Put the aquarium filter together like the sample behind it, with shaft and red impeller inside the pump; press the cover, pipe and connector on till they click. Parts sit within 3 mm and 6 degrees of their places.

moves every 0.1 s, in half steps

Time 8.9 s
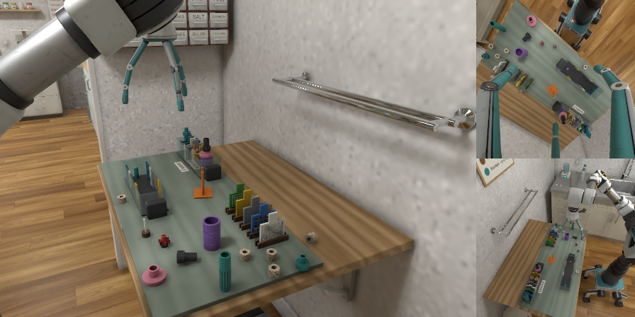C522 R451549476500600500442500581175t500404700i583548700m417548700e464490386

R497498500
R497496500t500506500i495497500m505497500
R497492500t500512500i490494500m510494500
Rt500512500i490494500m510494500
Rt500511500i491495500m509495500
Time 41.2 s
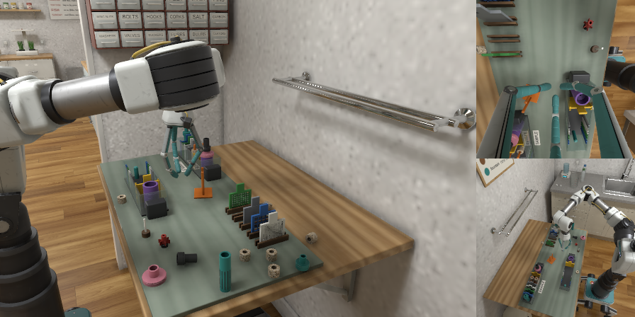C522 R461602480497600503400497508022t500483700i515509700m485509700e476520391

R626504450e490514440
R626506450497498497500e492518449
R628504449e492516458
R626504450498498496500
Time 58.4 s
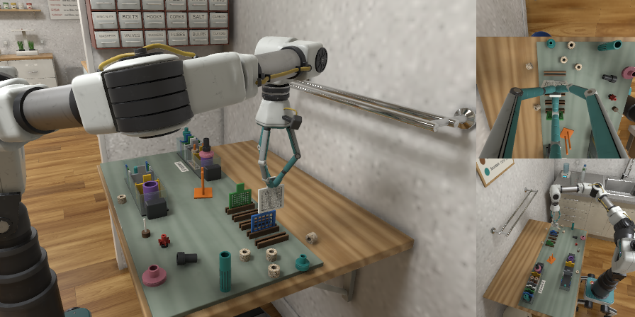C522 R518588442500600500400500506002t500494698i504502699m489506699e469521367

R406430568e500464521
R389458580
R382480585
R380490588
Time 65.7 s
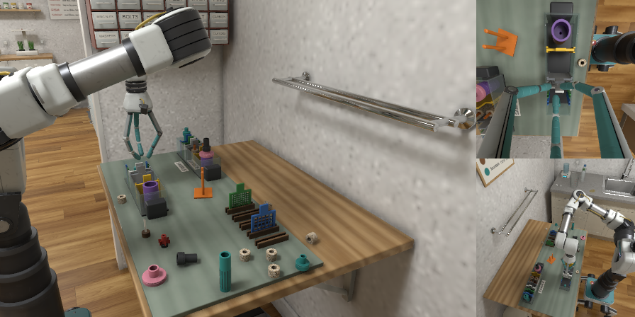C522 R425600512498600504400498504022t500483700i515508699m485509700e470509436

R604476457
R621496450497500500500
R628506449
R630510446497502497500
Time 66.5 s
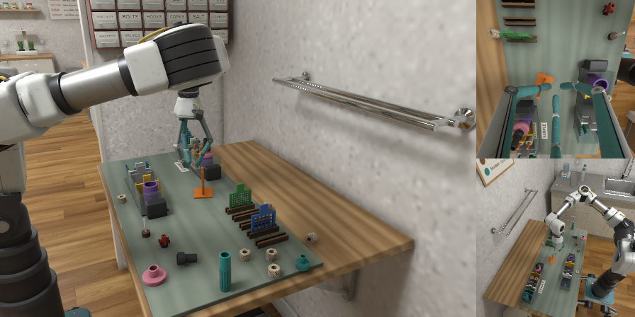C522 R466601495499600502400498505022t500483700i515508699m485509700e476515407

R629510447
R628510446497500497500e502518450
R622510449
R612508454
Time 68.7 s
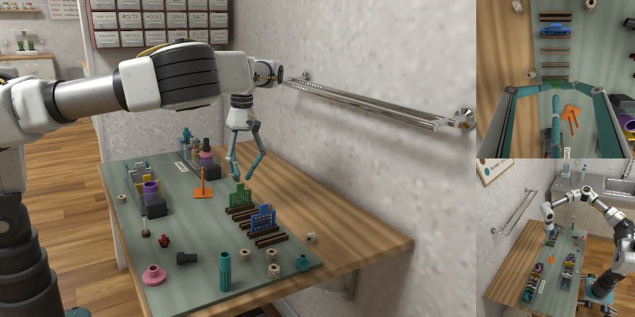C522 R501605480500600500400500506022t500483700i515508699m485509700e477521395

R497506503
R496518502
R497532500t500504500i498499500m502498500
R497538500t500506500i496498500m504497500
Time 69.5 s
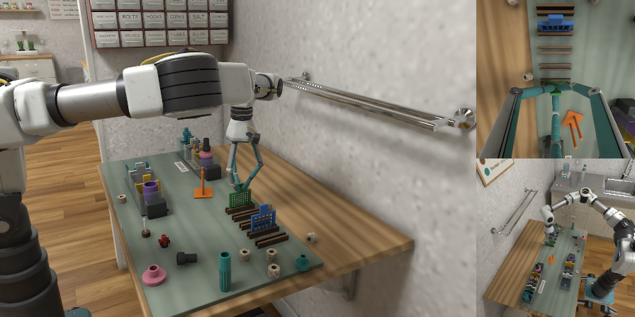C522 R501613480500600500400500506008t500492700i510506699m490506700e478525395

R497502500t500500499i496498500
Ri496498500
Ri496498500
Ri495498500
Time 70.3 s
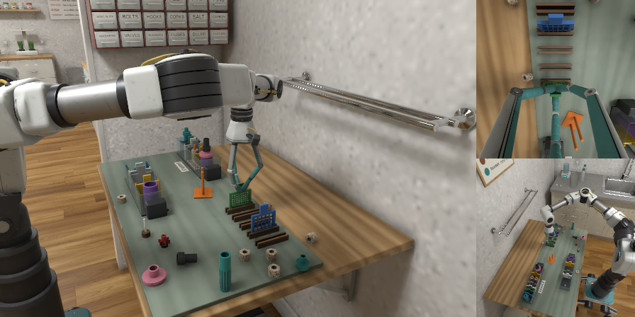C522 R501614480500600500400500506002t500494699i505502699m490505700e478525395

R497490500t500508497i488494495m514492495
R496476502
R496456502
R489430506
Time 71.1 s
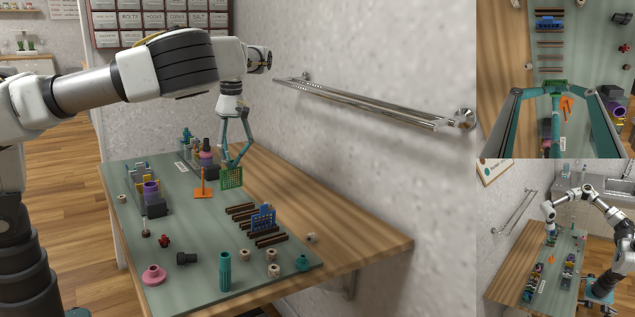C522 R492596484500600500400500506002t500494699i505502699m490505700e476516396

R375454560
R367464563
R364468563
R364468563500500500500
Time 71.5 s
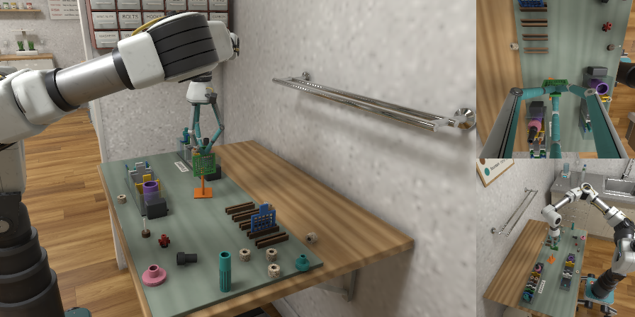C522 R471590495500600500400500506002t500494699i505502699m490505700e475510405

R364468563e485464570
R364470563
R363468565
R363470565
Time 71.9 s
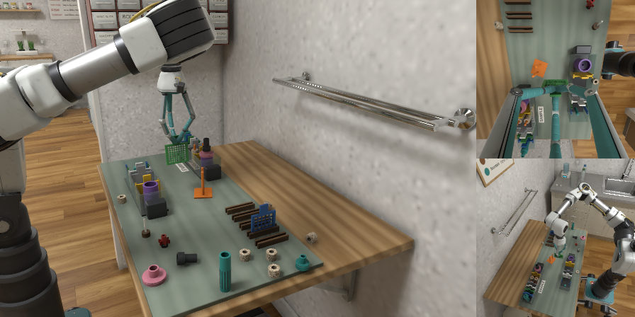C522 R449585505500600500400500506002t500494699i505502699m490505700e472504418

R364468563
R366472562
R368478559
R381496554
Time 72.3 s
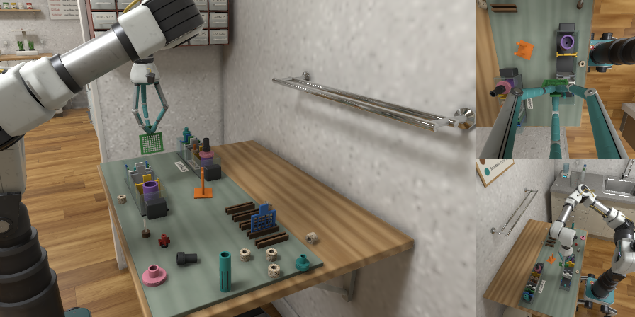C522 R428581515500600500400500506002t500494699i505502699m490505700e466499433

R400524547i488496495m514493494
R428548535
R457562520e491520543
R478556510
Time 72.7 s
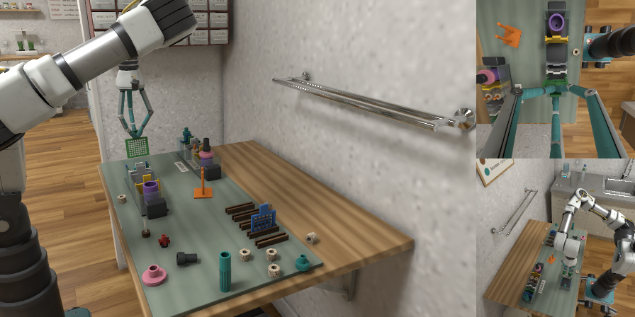C522 R417588520500600500400500506002t500494698i505502699m490506700e462499445

R490542502
R494524500
hold
hold
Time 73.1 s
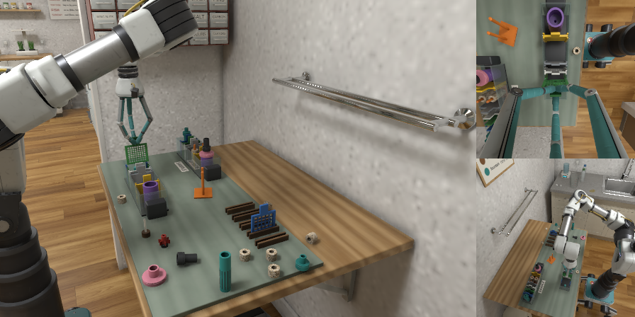C522 R416593520500600500400500506002t500494698i505502699m490506700e462501446

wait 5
R497500500
R497502500503500500500
R499506499506502503500
R498510496509502505500
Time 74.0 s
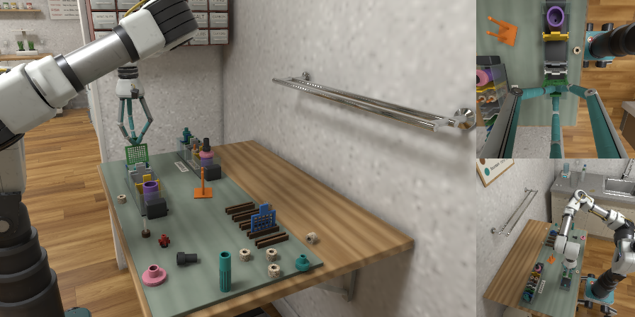C522 R416593521500600501400500506002t500494698i505502699m490506700e463501446

R498516496509502505500
R497520497
R499526499504502501500
R497534500
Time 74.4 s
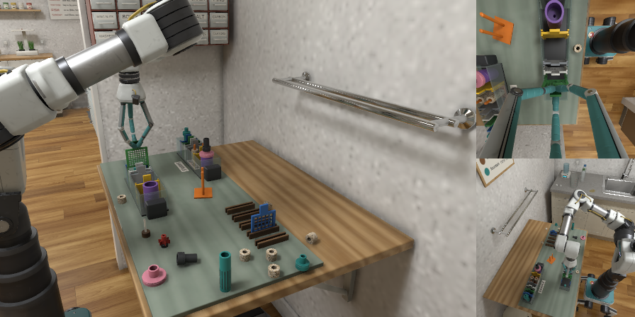C522 R416596520497600505400497507002t500494698i505502699m490506700e465504443

R497544500
R499554501
R497558503
R497558500
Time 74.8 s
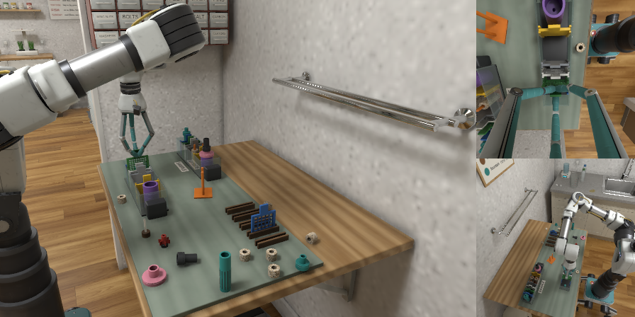C522 R417605520497600506400497508002t500494698i505502699m490506700e466508445

R497548500
R497538500
R497524500
R496514502
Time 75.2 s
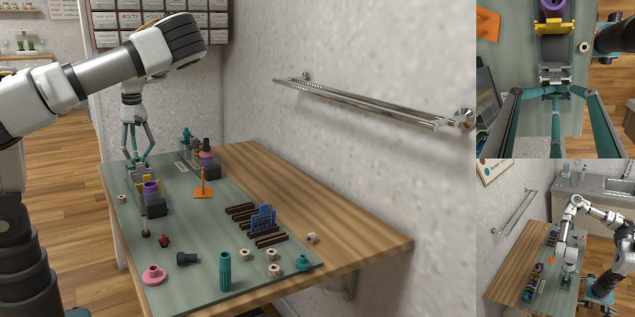C522 R417612520497600506400497508002t500494698i505502699m490506700e467511447

hold
R497502500
Ri488496496m514491494
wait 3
R499498501t500506498i491497497m510494496
R499496501t500502500i497499499m504498499
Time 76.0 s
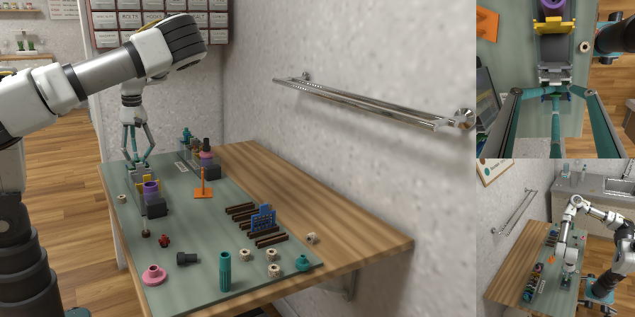C522 R416613520497600506400497508002t500494698i505502699m490506700e467512447

Rt500499500i501500500m499500500
R497496500t500499500i501501500m499500500
Rt500498500i502501500m499501500
Rt500498500m499501500
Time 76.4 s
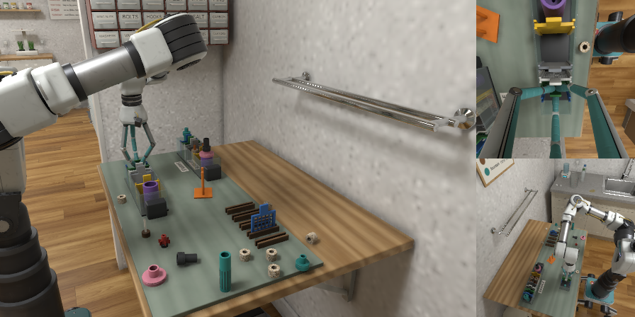C522 R417612520497600506400497508007t500492699i507503700m488507700e467512447

Rt500494500i506504500m496503499
Rt500493500i507505500
Rm498501500
hold
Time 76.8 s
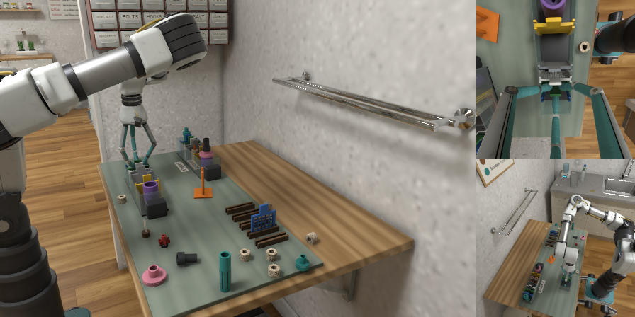C522 R416612520497600506400497508020t500484699i514507700m485509700e467511447

R499494501m501499500
R499490501
R499476501
R499458499t500498501i501501500
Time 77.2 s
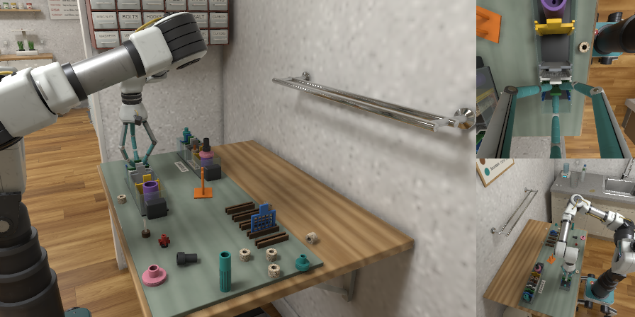C522 R417610520497600506400497508020t500484699i514508700m485508700e467511446

R512444489
R531438477499500499500
R557452458
R579472442
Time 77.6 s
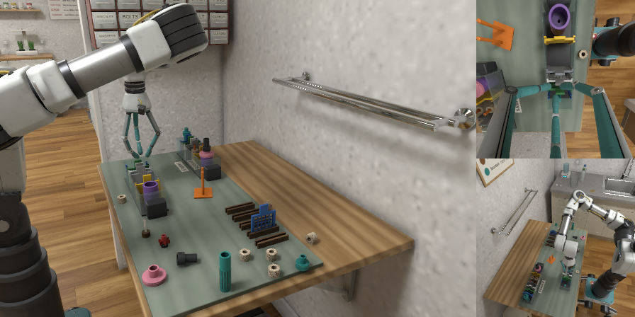C522 R423602516498600506400497508022t500483700i515509700m485508700e468507440

R597490429497498500500
R607498424
R612502421e526512385
R612504421497500497500e520514389
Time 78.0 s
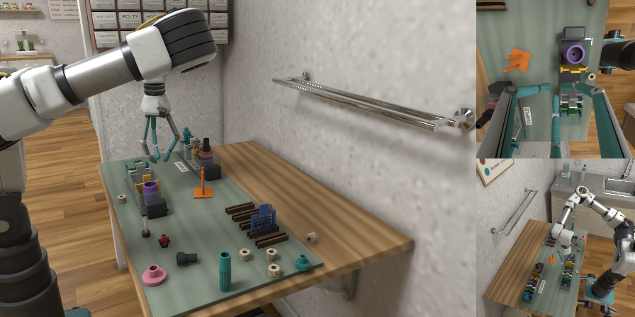C522 R440601503497600505400497507022t500483700i515509700m485508700e473509422

R614502419497500497500
R612504418
R614504419497500497500
R614504419497500497500
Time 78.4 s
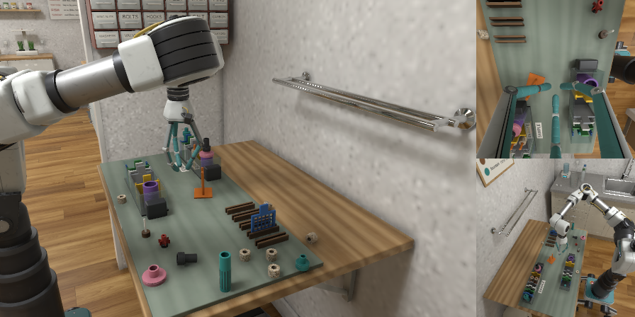C522 R459602490498600504400498507022t500483700i515509700m485508700e476512403

R611502420
R611502420e493522413
R614502419497500497500e490518418
R614502419497498497500e489520428
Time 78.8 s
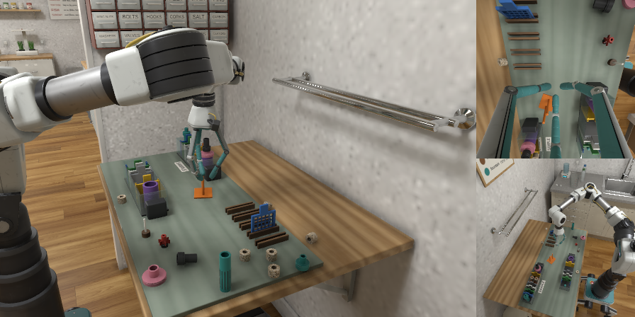C522 R478603477499600503400498507022t500483700i515509700m485508700e475516389

R614502419e488520433
R614502419497498497500
R611504420
R609504421497500497500
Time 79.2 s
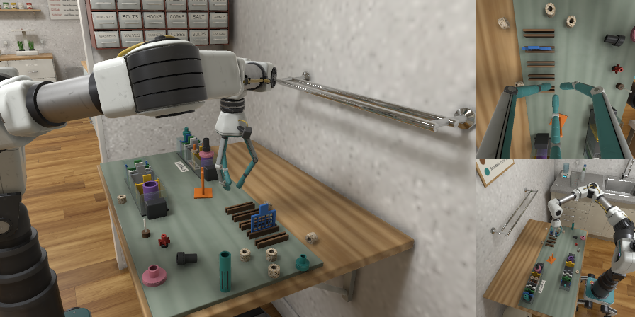C522 R497604464499600502400499506022t500483700i515509700m485508700e473519378

R601502427
R593500433497500497500
R575500447
R556500459
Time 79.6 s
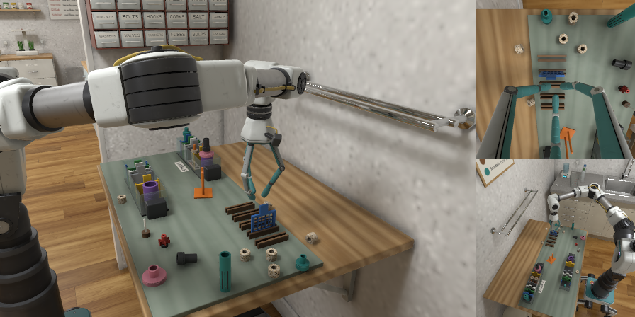C522 R512604453500600501400500506022t500482700i515509700m485508700e472522374

R534500474
R519498485
hold
hold
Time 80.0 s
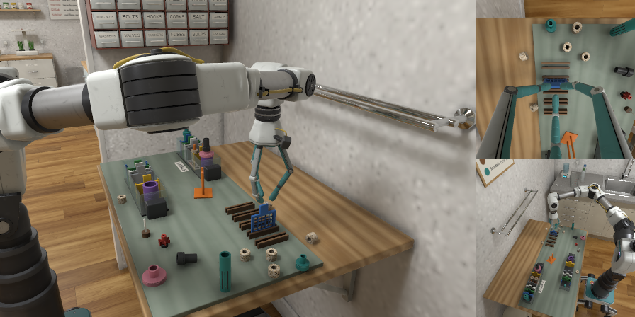C522 R516605450500600500400500506022t500483700i515509700m485508700e472523373

hold
R499496501
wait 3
R497500500
R497506500
R497520500e503506503
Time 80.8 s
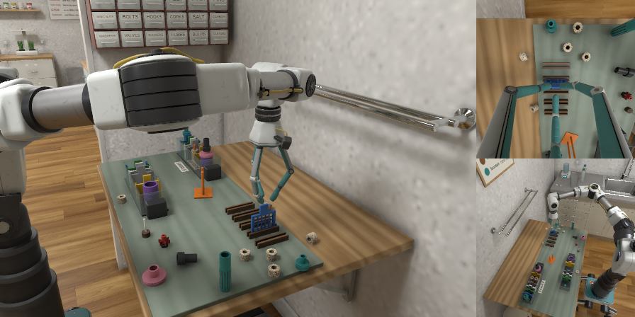C522 R516605450500600500400500506022t500483700i515509700m485508700e472523373

R497532500t500504500i497498500m503498500e504512504
R499540501t500506500i495497500m505497500e504514504
R499540501t500506500
R497530500t500506500i495497500m505497500
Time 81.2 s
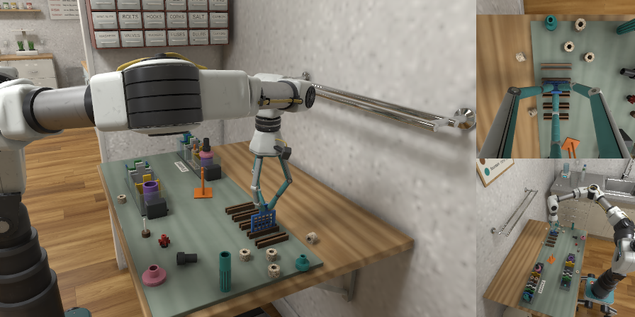C522 R516612450500600500400500506011t500489700i510506700m490506700e472524373

R497518500t500506500i495497500m505497500
Rt500501500i495497500m501500500
Ri495497499
Rt500503499i498500499m504498498
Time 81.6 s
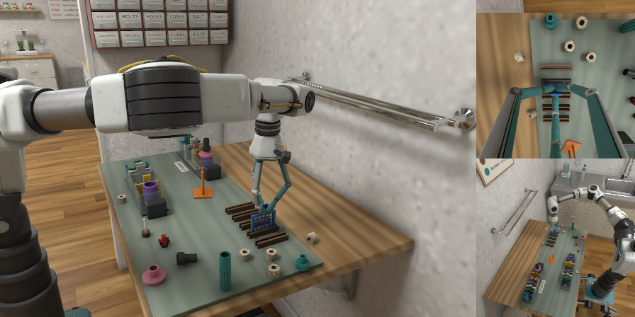C522 R516613450500600500400500506006t500491700i506502700m489506700e473525373

Rt500508497i494497497m510494496
Rt500512496i489495495m515492494
Ri487494495m516491494
hold
Rm514490494
R496496502
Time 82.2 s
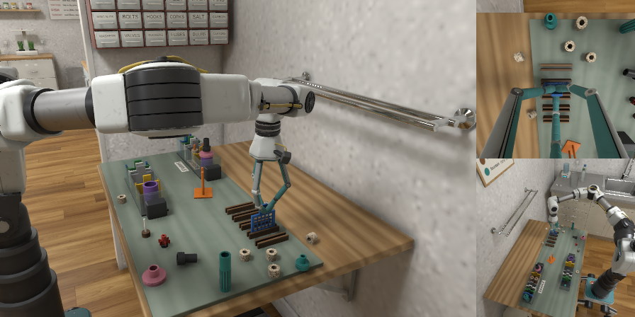C522 R516614450500600500400500506002t500494699i505502699m491506700e473525373

R496492502
R496478502
R496460502
R486444509
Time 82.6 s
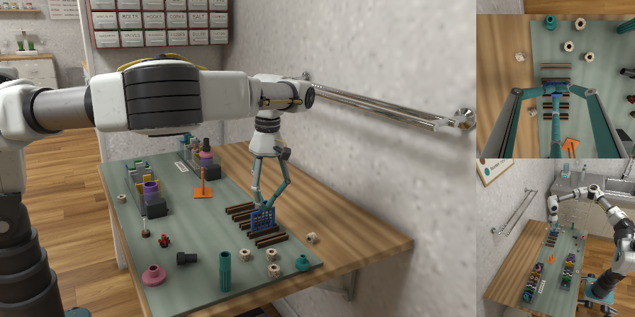C522 R516610450500600500400500506002t500494699i505502699m491506700e472524373

R469438523
R443442542
R417454562
R399462576i489496495m515491494e504472534
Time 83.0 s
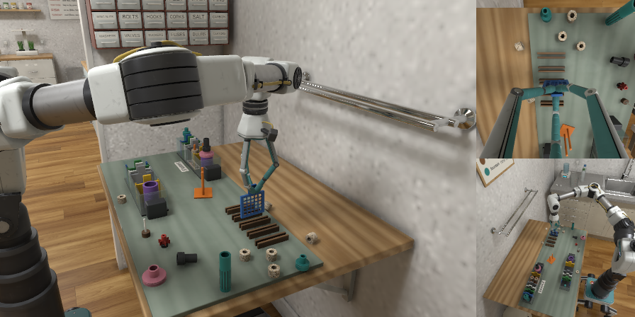C522 R507602457501600500400501506002t500494699i505502699m491506700e472520374

R386468583499500501500e506468544
R381468586
R378468587
R378466587
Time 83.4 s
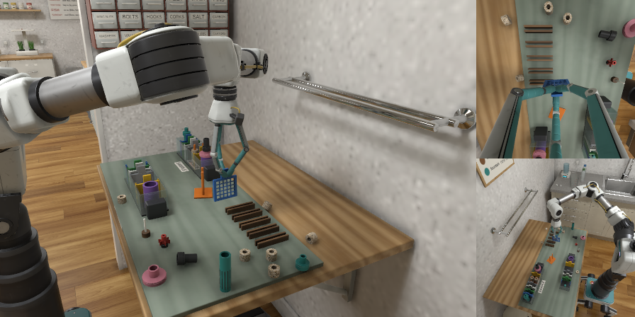C522 R489597471500600500400500506002t500494699i505502699m491506700e473515383

R378468587
R380468588
R380468588i488497496e501468585
R380468588e496462588
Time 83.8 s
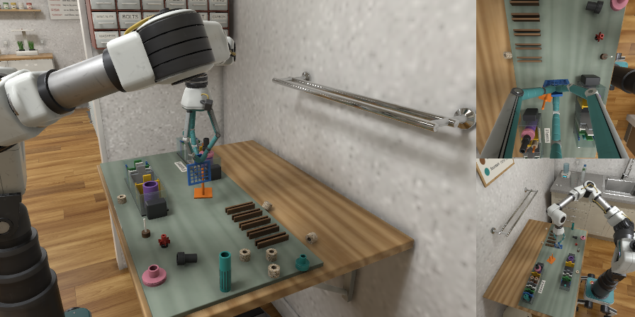C522 R472593483500600500400500506002t500494699i505502699m491506700e474510395

R378468587
R380468588
R380468588
R380468588
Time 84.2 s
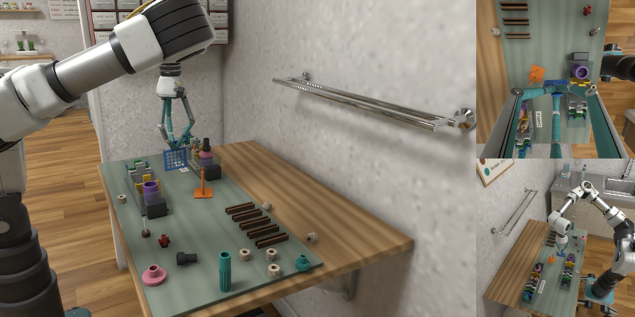C522 R450587499500600500400500506002t500494699i505502699m491507700e472503412

R378468587
R378468587
R380470588
R382476585e451472607
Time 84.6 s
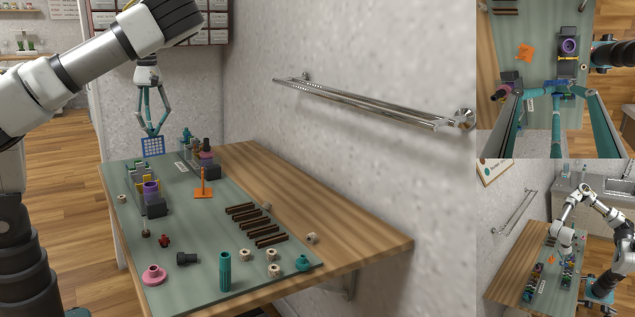C522 R431582514500600500400500506002t500494699i505502699m491507700e466498431

R388484582e448476602
R401506570e454490593
R422536556e471514576
R448556536
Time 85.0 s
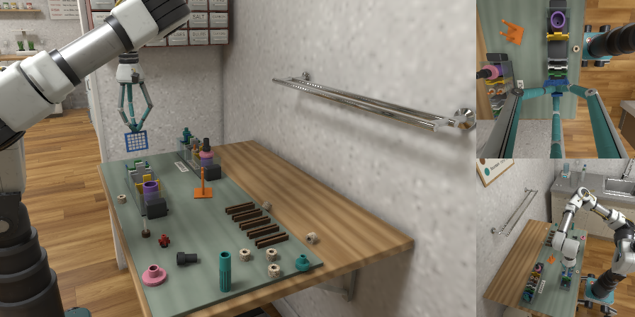C522 R416584525500600499400500506002t500494699i505502699m491507700e458495447

R471562520
R485550508t500508497i488498495m515489493
R493534502
hold
